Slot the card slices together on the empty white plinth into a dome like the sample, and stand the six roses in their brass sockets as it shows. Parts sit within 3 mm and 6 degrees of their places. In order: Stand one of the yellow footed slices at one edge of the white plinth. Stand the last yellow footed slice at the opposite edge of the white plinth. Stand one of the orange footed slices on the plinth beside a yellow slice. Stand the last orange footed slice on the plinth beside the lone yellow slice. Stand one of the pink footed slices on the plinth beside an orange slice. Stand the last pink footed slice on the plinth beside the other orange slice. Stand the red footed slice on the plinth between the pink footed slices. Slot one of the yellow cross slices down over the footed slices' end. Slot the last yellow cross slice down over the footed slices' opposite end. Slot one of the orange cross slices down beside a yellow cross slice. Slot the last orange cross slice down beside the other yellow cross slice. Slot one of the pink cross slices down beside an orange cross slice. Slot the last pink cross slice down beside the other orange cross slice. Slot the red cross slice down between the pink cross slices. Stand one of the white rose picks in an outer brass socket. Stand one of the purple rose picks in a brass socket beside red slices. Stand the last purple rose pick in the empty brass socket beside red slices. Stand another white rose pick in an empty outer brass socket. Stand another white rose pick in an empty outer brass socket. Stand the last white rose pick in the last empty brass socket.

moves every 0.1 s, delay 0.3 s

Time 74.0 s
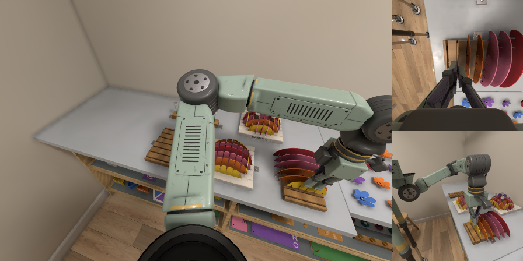C544 R584602304500600500531500595001e499548332

R471485515500482500500
R470494515500481501500
R470498516499481501500
R469499516500480501500
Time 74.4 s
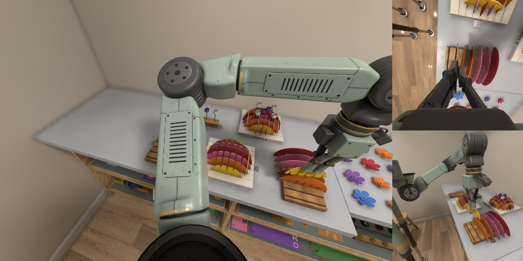C544 R576587308501600500513500599001e490540329

R469500516500481500500
R470500516500481500500
R470501516500481500500
R470500516500481501500
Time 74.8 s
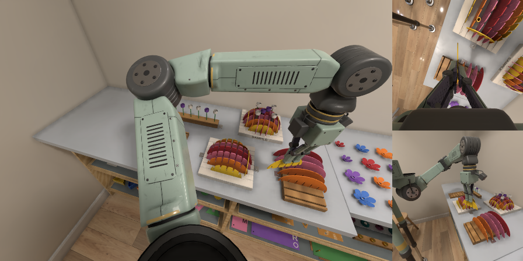C544 R563586315500600500484500599001e475538326

R469500516500481501500
R469500515500481501500
R469500516500481500500
R470500516500481500500e474502485
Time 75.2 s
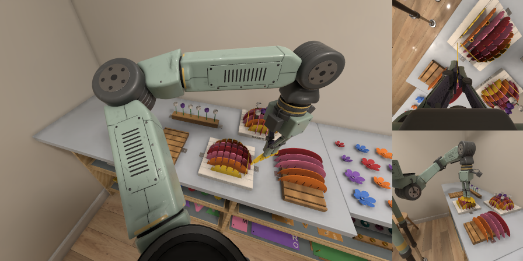C544 R550586322500600500457500590001e461538321

R469500516500481500500e476503485
R469500516500481501500
R470500516500481501500
R470500516500481501500
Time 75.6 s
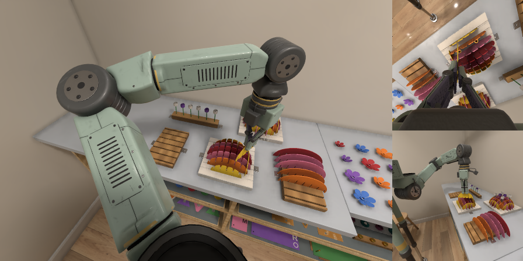C544 R536587329501600500433501574001e449538314

R469501516500481500500
R470504515500481500500
R474510513500483500500
R480516510501487501500
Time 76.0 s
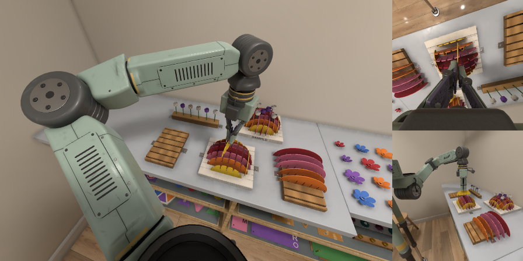C544 R523587336500600500415500553001e440538307

R488521507501493501500
R495518503500497500500
R498509501
hold
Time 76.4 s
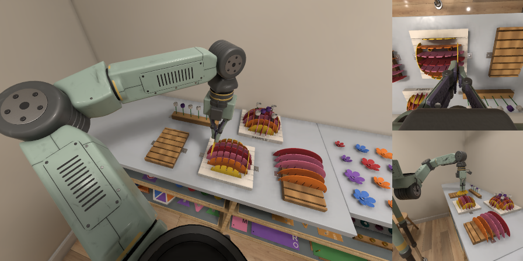C544 R514591341500600500406500534001e433539301

hold
hold
R501505500
R501510500
R500514500
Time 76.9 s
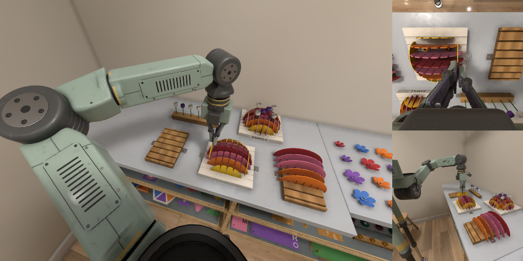C544 R512595342500600500405500531001e432541301

R500514500
R500514500
R500514500
R500509500
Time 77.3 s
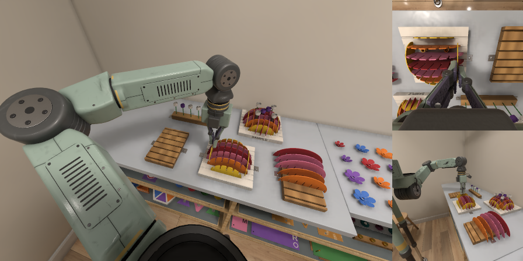C544 R513599342500600500405500531001e432542301

hold
hold
R500500500500500500510
hold
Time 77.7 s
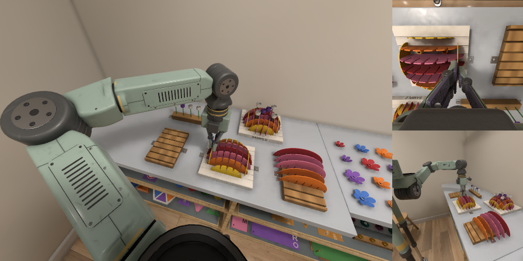C544 R513604342500600500405500531001e431544302

R500499500500500500504
R502495500
R502490500500500500497
R500490500
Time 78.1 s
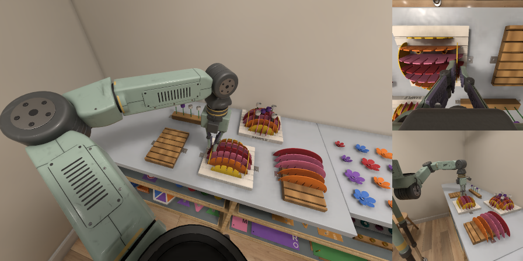C544 R512604342500600500405500531012e431544302

R499493500500503500500
R500497500500522500500
R500499500500541500500
R500501500500551500500
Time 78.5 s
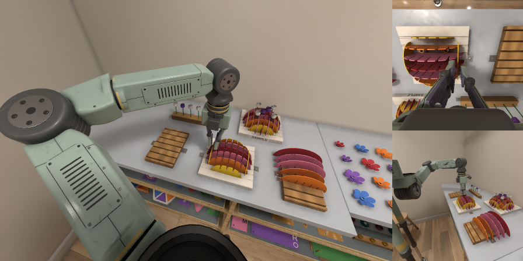C544 R513601342500600500405500532010e432543302

R500501500500554500500
R500500500500553500500
R500500500500554500500e500512505
R500500500500554500500e501504502
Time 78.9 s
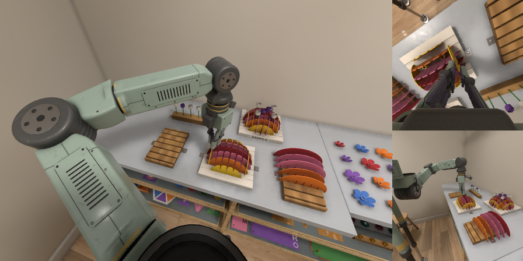C544 R512600342500600500439500579010e431549304

R500501500500551500500
R500504500500531500500
R500508500500512500500
R500510500
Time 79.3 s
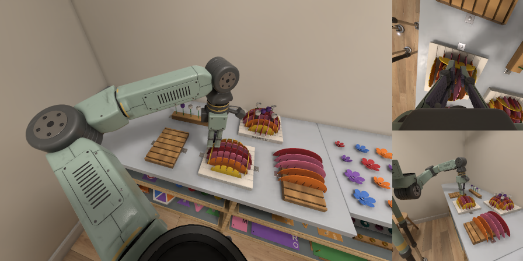C544 R512600342500600500513500599010e431554306

R500510500
R500511500
R500510500
R500507500
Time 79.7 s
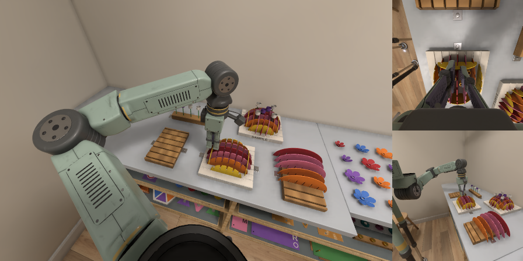C544 R512603342500600500532500595010e431557307

hold
hold
R500491499
R503478498
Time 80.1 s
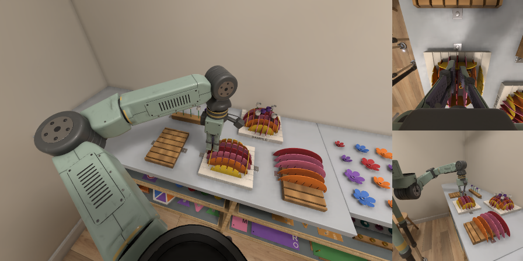C544 R513605342500600500531500595010e430559307

R514471494
R527475489
R541485484
R550494480500500500504
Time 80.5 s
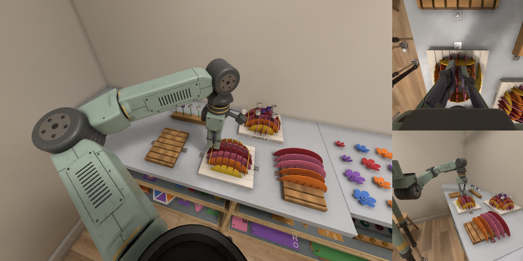C544 R514599341500600500531500595010e431556307

R552499478
R552499478
R554500477
R554500478
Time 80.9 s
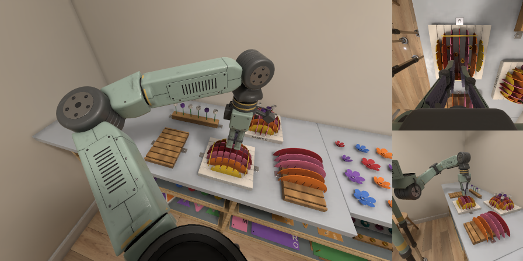C544 R529594335500600500531500595012e442549314

R554500478
R552500478
R553500477e556506518
R553501478e557511516
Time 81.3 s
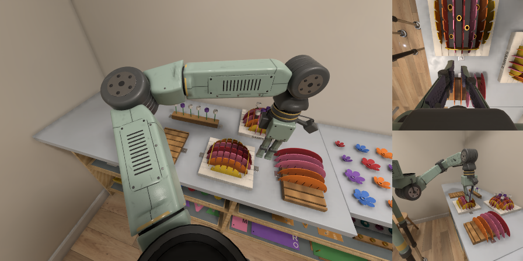C544 R551594325499600500531500595014e462543323

R549507480e552507509
R544512482e546502503
R528518489
R513520495
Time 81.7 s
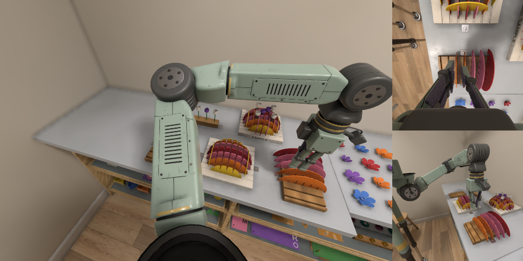C544 R576595314500600500531500595014e485543330

R503514499
R500505500
hold
hold
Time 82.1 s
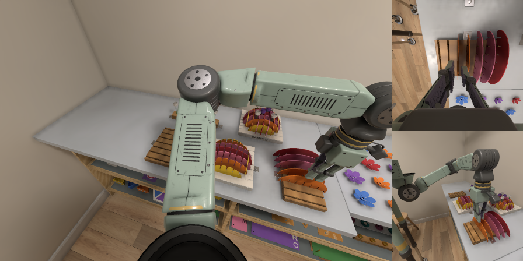C544 R587602310500600500531500595014e499545331

R500505501
R500511502
R500513502
R500510501
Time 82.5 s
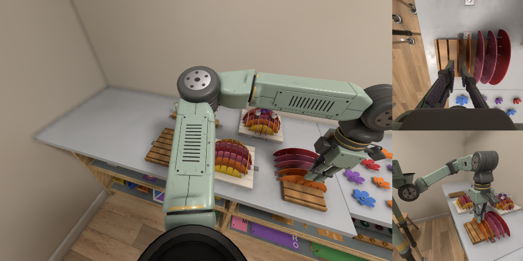C544 R587602310500600500531500595014e499545331

R500506500
hold
hold
R500499500500500500486
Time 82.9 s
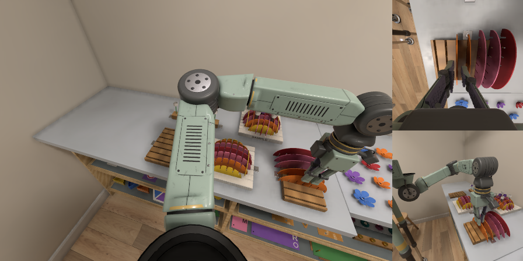C544 R587607311500600500531500595014e499547332

hold
R500500500
hold
hold
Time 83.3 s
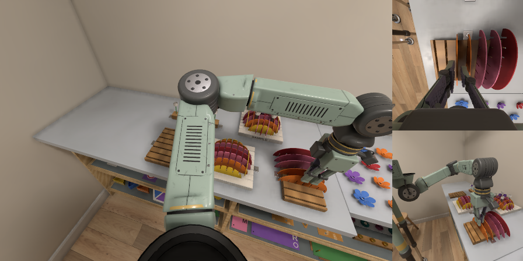C544 R587607311500600500531500595010e499548332

hold
R500499500
R500491500
R499479500
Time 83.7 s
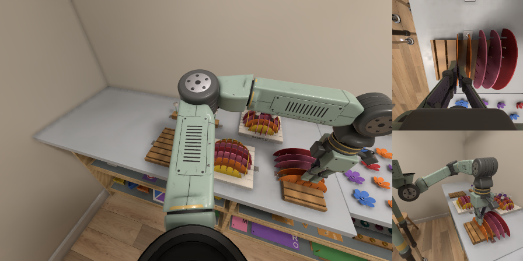C544 R587607311500600500531500595001e499548332

R498466501500502500500
R496458502500505500500
R490461504500509500500
R485467507500514501500
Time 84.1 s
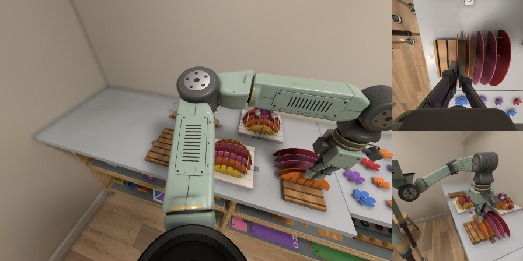C544 R586601311500600500531500595001e498546332

R481478509500517501500
R480486510500518500500
R480493509500519500500
R480496509500519501500
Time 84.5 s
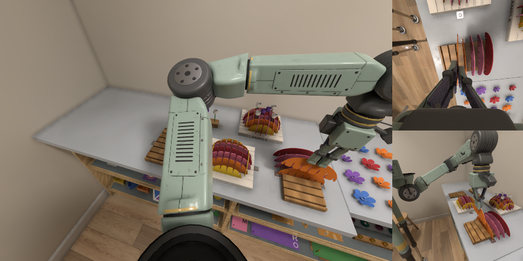C544 R582586313500600500546500589001e495541330

R481499509500518501500
R481500509500518500500
R479500510500518500500
R480500509500518500500e481504498
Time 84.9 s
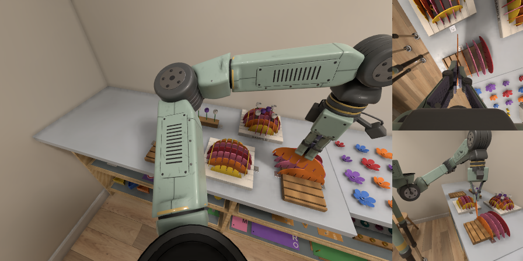C544 R573583317500600500569500573001e487543330

R480500509500519501500e479497495
R480500509500519501500e480499495
R480500509500519500500e479499494
R480500509500519500500e478497493
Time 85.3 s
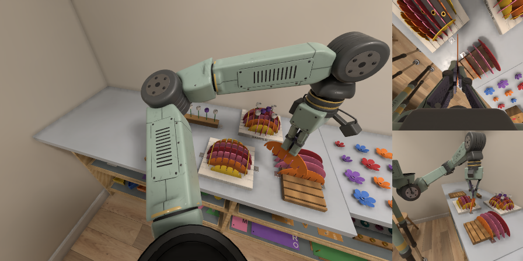C544 R565583321500600500586500552001e479547331

R480500509500518500500e480500494
R481500509500518500500e481500493
R480500510500519501500e480496491
R480500509500519501500e481499492
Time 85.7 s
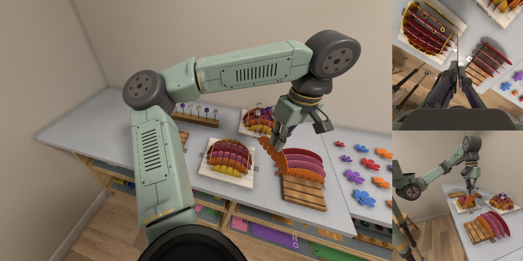C544 R556583325500600500597500526001e470546328

R480500509500519500500e481500492
R481501509500518500500e481499491
R481503509500517500500e482502492
R483507508500516500500e483502492
